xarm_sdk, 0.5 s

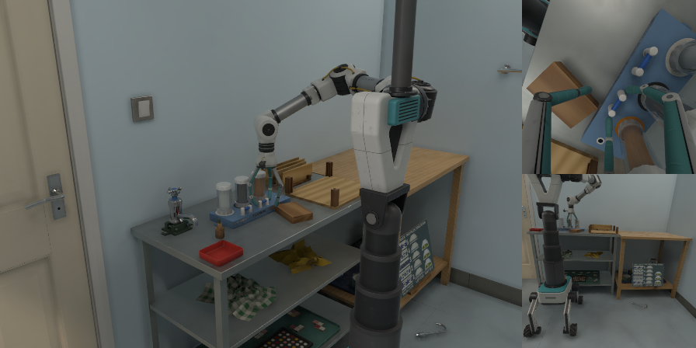R 532 -61 869, 0 0 -100, 100 3 0, 76, tips 0 -45 199, 38 22 199, -38 22 200. Base. Camera -608 1135 1506, 67 -68 -30, -72 -70 -1
arm.set_servo_cartesian([532.0, -60.5, 869.0, -180.0, -0.1, 91.7])
arm.set_gripper_position(367)
arm.move_thumb(0.0, -44.6, 199.4)
arm.move_index(38.1, 22.0, 199.5)
arm.move_middle(-38.1, 21.9, 199.5)
base.move(0.0, 0.0, 0.0)

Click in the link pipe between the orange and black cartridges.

arm.set_servo_cartesian([532.5, -60.5, 864.3, -180.0, -0.1, 91.7])
arm.set_gripper_position(348)
arm.move_thumb(0.0, -44.9, 199.4)
arm.move_index(35.1, 20.0, 199.5)
arm.move_middle(-35.1, 19.9, 199.5)
base.move(0.1, 0.2, 0.0)
